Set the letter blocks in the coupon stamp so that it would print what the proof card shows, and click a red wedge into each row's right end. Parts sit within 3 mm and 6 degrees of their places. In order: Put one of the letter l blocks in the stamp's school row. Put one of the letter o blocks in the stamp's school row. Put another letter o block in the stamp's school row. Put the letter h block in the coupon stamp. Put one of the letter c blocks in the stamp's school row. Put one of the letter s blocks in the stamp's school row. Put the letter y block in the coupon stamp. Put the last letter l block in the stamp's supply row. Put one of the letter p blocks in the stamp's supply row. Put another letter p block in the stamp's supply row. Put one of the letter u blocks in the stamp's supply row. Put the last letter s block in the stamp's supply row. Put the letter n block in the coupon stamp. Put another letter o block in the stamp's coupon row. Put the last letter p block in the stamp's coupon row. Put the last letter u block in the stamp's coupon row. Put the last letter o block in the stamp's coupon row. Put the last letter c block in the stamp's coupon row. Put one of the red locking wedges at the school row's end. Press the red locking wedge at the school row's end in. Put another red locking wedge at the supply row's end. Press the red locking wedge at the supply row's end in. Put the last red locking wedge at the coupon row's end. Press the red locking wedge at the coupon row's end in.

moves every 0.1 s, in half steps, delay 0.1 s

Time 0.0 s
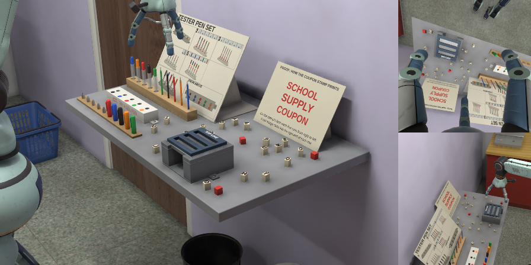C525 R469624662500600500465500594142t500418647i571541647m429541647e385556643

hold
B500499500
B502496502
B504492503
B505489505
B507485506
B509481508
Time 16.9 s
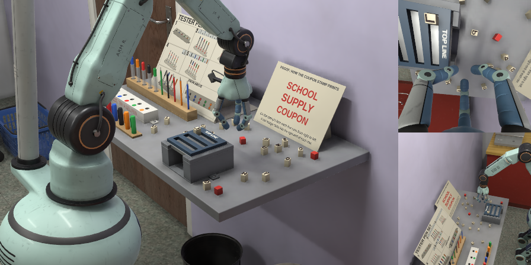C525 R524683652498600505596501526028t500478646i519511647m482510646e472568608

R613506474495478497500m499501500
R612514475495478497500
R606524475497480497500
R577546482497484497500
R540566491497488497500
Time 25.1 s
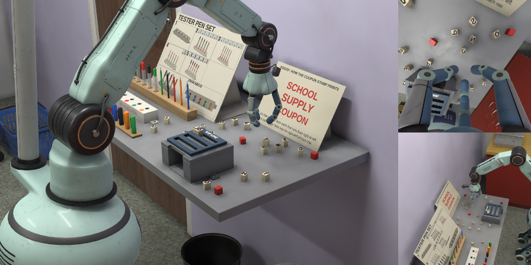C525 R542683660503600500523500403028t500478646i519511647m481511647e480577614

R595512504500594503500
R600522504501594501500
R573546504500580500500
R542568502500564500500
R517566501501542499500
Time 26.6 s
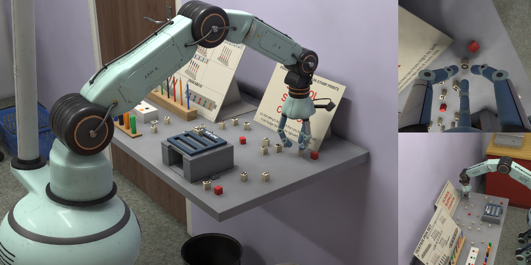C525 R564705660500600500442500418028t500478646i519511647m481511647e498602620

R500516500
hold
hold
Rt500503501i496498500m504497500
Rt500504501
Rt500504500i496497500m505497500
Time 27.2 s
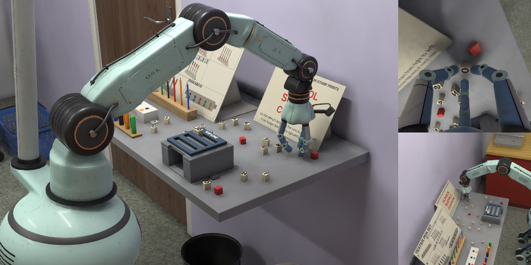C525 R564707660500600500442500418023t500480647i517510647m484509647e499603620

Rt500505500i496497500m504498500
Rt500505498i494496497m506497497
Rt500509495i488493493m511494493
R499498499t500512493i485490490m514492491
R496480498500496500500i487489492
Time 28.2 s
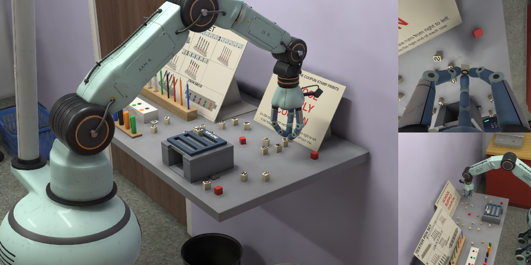C525 R551691658502600498483499402009t500484646i512510645m495503642e488586617

R413462487496410498500t500512495i490487493m505497497
R417468488496410498500t500512494i489486491m506497496
R418470490497408497500
R418472490497408497500i489485492m505498497
R416472490500408497500
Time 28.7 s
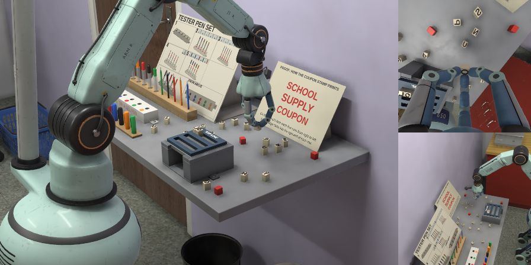C525 R529682655508600499563495423008t500484646i512509645m496502641e470569610

R414474488500410497500
R409474488500410497500
R404476489501412499500i489484491
R407492492501422499500
R415512495501436499500
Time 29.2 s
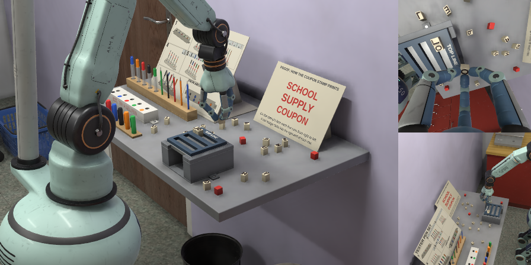C525 R504677653509599507599491493008t500484646i513509646m496502641e453558600

R446528503501460501500
R476534506501480501500
R494524503
hold
hold
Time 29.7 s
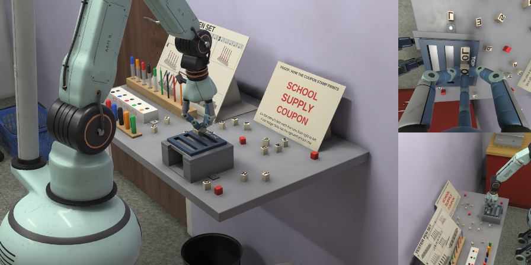C525 R496682654508599510599491513008t500484646i513509646m497502641e453558601

R500500500i490484491m503499498
R501506501501500501500
R501510501505500503500
R500510500508498503500
R500510500508498500500
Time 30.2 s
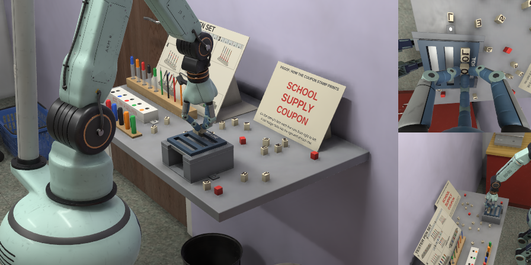C525 R496684654506599513599492513008t500483646i514508646m497502641e454558601

R500512500507500502500
R500512500
R500510500m501499499
R497506500501500499500
R494504500500500500500
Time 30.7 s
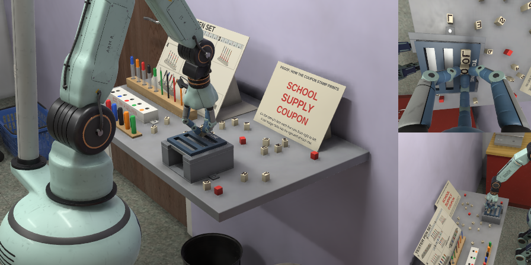C525 R496687654506598517599492513009t500484646i514508646m497502641e455559602

R496504501498500504500
R500508503494500508500
R501510504492500510500t501513493
R501510504494500508500
R500506503t501512494m501499500
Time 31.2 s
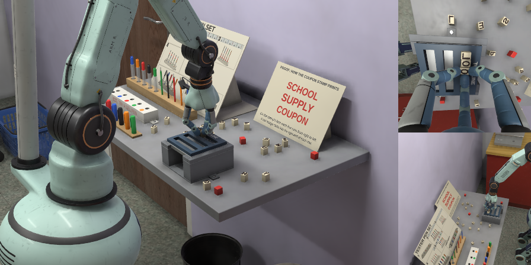C525 R496689655500599513599499513008t500484646i514508646m496502641e458561605

hold
hold
Rt500506497i494493496
Rt500500499i499500500m500500499
Rt500498500i502501500m498501500
Rt500496500i504501500m496502500
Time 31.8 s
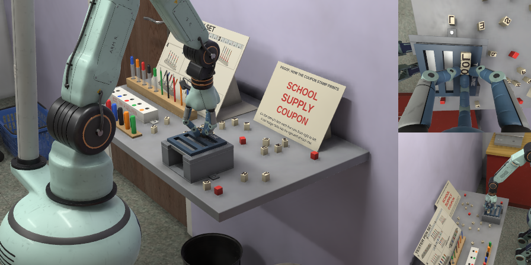C525 R496689655499599512599499513010t500483646i514510646m496503641e458561605

hold
hold
hold
Rm495503501
R503490497m492504503
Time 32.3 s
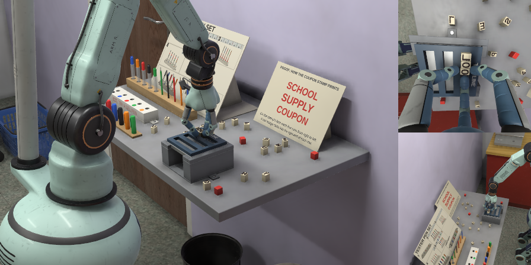C525 R496689655499599512599499513018t500479646i518510646m492505641e458561605

R506470495500498500500t500499501i501500501m491505504
R525464474497492500500m493504504
R556478442494486500500
R578492422492480500500m497502501
R584500417492474500500
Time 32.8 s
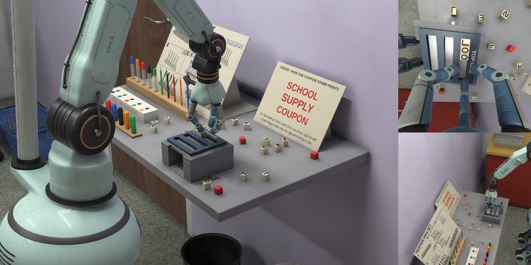C525 R504683646499600510598499520026t500478647i519511647m482510646e459559600

R582508418490472498500
R581518419490474495500
R566538433490476495500
R540566458492480497500
R518574481495486497500
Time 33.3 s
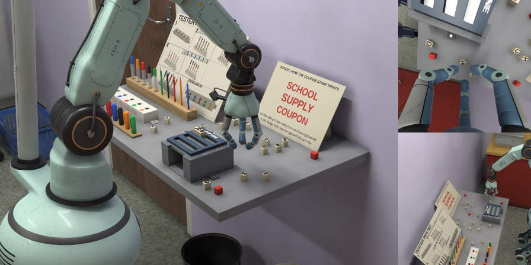C525 R523689626499600502590500543028t500478647i519511647m481511646e471565599

R504560496497492497500
R499536499
R499516499
hold
hold
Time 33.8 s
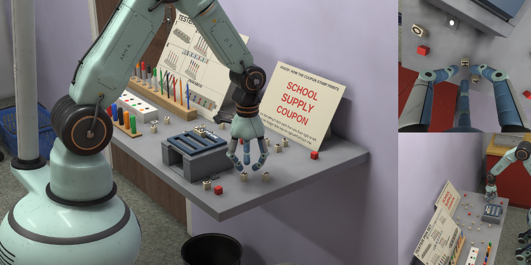C525 R525700624500600500588500547028t500478647i519511647m481511646e476569601

hold
R500516503
R500530503
R501534501
R500528500
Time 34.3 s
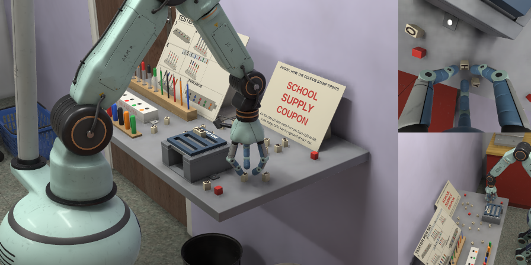C525 R525705625500600500588500547028t500478647i519511647m481511646e479571603

R499516499
hold
hold
hold
Rt500506500i495497500m503498501
hold
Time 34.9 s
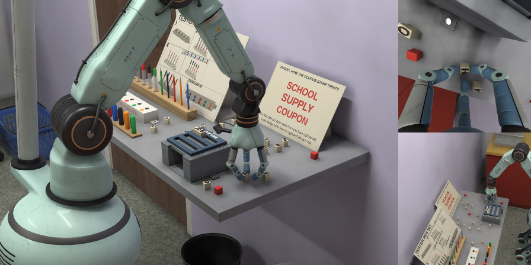C525 R525707624500600500588500547027t500478647i519510647m481511646e480572603

Rt500506500i495497500m504498500
Rt500502499i498499499m502499499
Rt500506497i492495495m507496496
Rt500510495i486491492m512493494
R500496500t500513493i484489490m514492492
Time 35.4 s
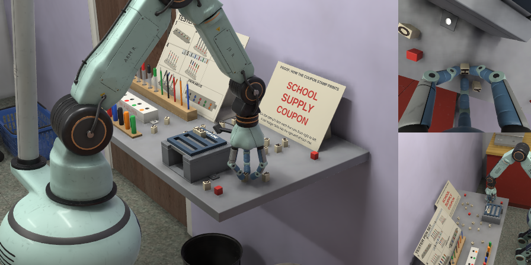C525 R525707624500600500588500547016t500483647i514510646m487507645e480572603

R499478501i487488491
R495454507500504500500t500513494i488486492m506497497
R480432523503512500500t500511496i491486494m503498499
R464418538504520499500t500509496i494487495m501500500
R451420550506526497500i493486494m502499499
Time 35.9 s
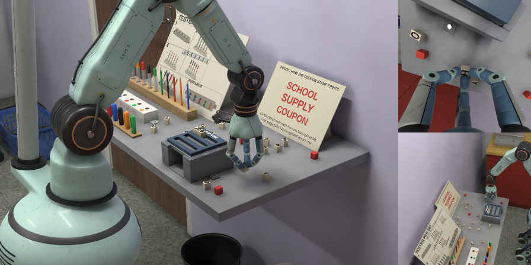C525 R522695628501600502591499542010t500484646i511511646m494504642e470565601

R440430556509528498500t500510495i492486493
R433438560510530496500t500511495i491486493m503498498
R429448561509530498500i491485493m504498498
R432474559506524497500i492485493m503499498
R437498556504518499500
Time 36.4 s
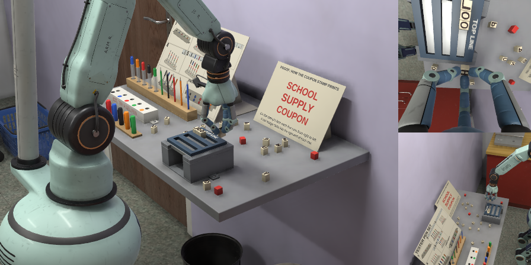C525 R505678644506600508598493516010t500484647i512509646m494503642e453557597

R460518539504510499500
R483528518503504500500i492486493m501500500
R497520505
hold
hold
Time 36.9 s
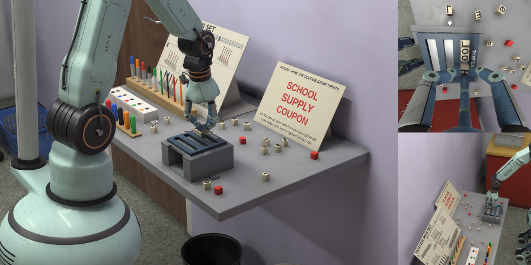C525 R498682651508599509599492509010t500484647i513509646m494504642e453558600

Rt500511495i492486493m500500499
hold
Rt500510495
Rt500511495i491486493m503498499
R499506501501498501500t500512494i490486492m504497498
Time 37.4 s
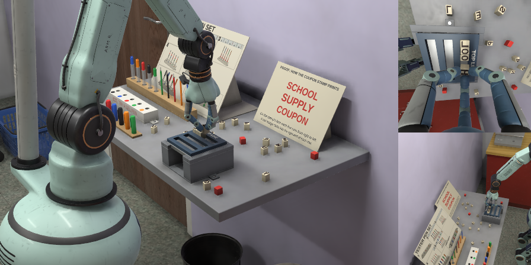C525 R498682651507599510599492509010t500484647i513509646m494504641e453558600

R499510501503496500500t500514493i489485491m504498498
R499512501503496500500t500513494i490485492m502499499
R500510503503496500500t500512494
R501510501i491485492m501499499
R500510500501498499500
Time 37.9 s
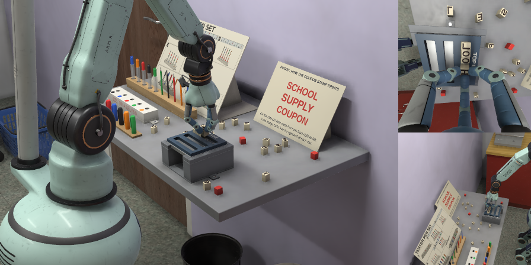C525 R498685651507599512599492512009t500484647i514508646m495503641e455558601

R497510500i491486493
hold
R497504500499500501500i490485492
R499506501497500505500
R498508504494500508500
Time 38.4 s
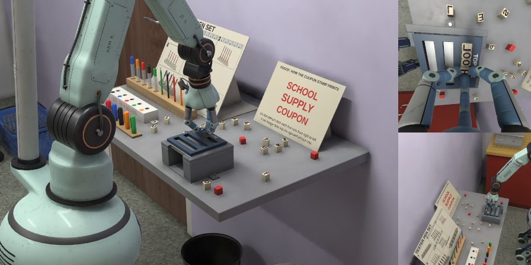C525 R497687652507599512599492513010t500484647i514508647m495503641e456559603

R500510506494500508500
R500508503495500507500
hold
R499502501
hold
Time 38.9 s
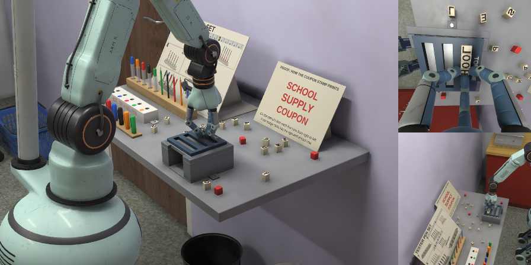C525 R498688652501600508599498512010t500484646i514509646m495503641e458561605

Rt500512494i490484492m502499499
hold
Rt500507497i493492496
Rt500501500i499499500m500499500
Rt500498500i502501500m498501500
Rt500496500i504501500m496502500
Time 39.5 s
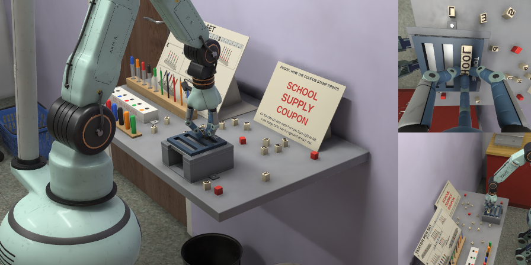C525 R497689652501600508599498513012t500483647i514511647m494504642e458561605

Rt500495499i504501499m496502500
R500500500
Rt500498500
Ri501500500m498501501
R500488500500498500500m495503503
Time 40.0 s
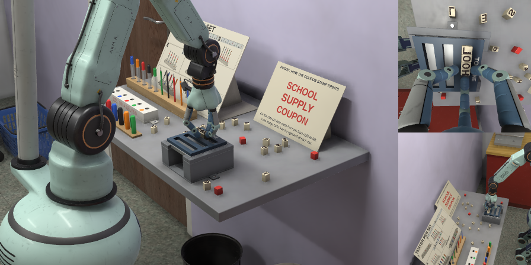C525 R497689652501600508599498513020t500478646i518512646m490506642e458561605

R500464500499492501500m493504504
R495450521499474501500i501500500m493504503
R481460563497446500500m495502502
R472476595496422498500m497501501
R469490609496408498500m498501501
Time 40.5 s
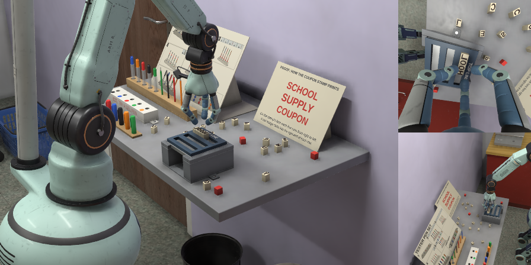C525 R494679664499600506588498548027t500478646i519511646m482510646e455560607

R469500606497404500500
R469504600497402500500
R469514597497402497500
R469530597499402496500
R476552581500408497500
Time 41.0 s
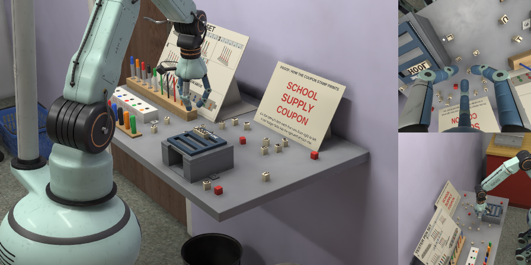C525 R486682692499600500514500599028t500478646i519511646m481511646e457571626

R486576542500426497500
R495584515501444499500
R500566503501468499500
R500540497501486499500
R500516497
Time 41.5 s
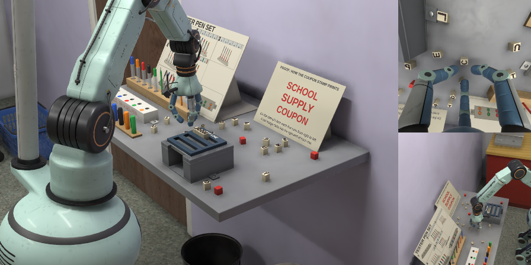C525 R484699697500600499470501595028t500478646i519511646m481511646e460580636

hold
hold
hold
R500516500
R500530500
